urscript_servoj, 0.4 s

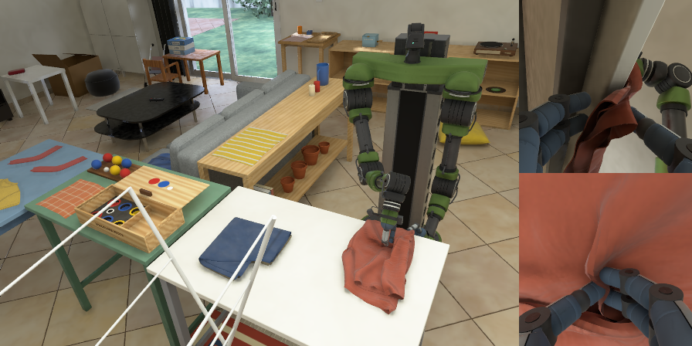R joints -35 43 79 -20 -87 -153, 640 120 814, 0 0 -100, -100 -4 0, 0, tips 0 -8 143, 12 3 146, -12 4 146. L joints -3 -5 65 -4 107 -164, 495 161 748, 76 -28 59, -55 20 81, 28, tips 0 23 146, 12 -22 147, -12 -22 147. Torso joints 398. Base. Camera 1801 401 1852, -69 -50 -52, -54 84 -9
servoj([-0.6045, 0.7436, 1.3857, -0.3526, -1.5137, -2.6646]) # right
rq_move(255) # right
set_thumb([0.000, -0.008, 0.143]) # right
set_index([0.012, 0.003, 0.146]) # right
set_middle([-0.012, 0.004, 0.146]) # right
servoj([-0.0477, -0.0862, 1.1376, -0.0727, 1.8594, -2.8679]) # left
rq_move(198) # left
set_thumb([0.000, 0.023, 0.146]) # left
set_index([0.012, -0.022, 0.147]) # left
set_middle([-0.012, -0.022, 0.147]) # left
set_torso([0.398])
set_base([0.000, 0.000, 0.0000])

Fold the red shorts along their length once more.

servoj([-0.6029, 0.7449, 1.3837, -0.3520, -1.5110, -2.6655]) # right
set_thumb([0.000, 0.017, 0.128]) # right
set_index([0.012, -0.018, 0.134]) # right
set_middle([-0.012, -0.019, 0.133]) # right
servoj([-0.0415, -0.0942, 1.1524, -0.0817, 1.8505, -2.8655]) # left
rq_move(219) # left
set_thumb([0.000, 0.018, 0.146]) # left
set_index([0.012, -0.017, 0.147]) # left
set_middle([-0.012, -0.016, 0.147]) # left
set_base([0.000, 0.000, 0.0001])
